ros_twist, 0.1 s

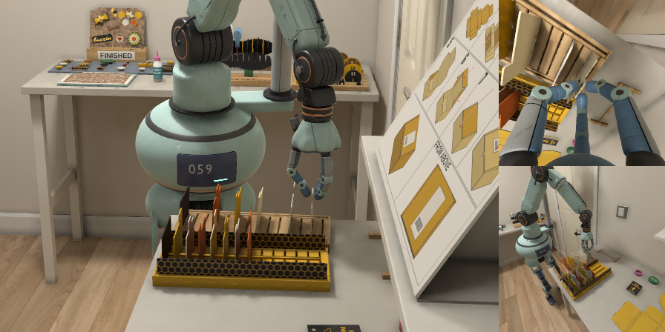R 448 177 105, 0 0 -100, 25 97 0, 13, tips 0 -15 147, 13 8 146, -12 8 146. Base. Camera 1928 -191 689, -93 15 -33, 15 99 1

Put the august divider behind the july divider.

twist: {linear: {x: 0.000, y: 0.000, z: 0.000}, angular: {x: 0.00, y: 0.00, z: 0.00}}
gripper: {position: 0.005}
thumb: {thumb_x: 0.000, thumb_y: 0.000, thumb_z: 0.000}
index: {index_x: 0.000, index_y: 0.000, index_z: 0.000}
middle: {middle_x: 0.000, middle_y: 0.000, middle_z: 0.000}
cmd_vel: {linear: {x: 0.000, y: 0.000}, angular: {z: 0.00}}
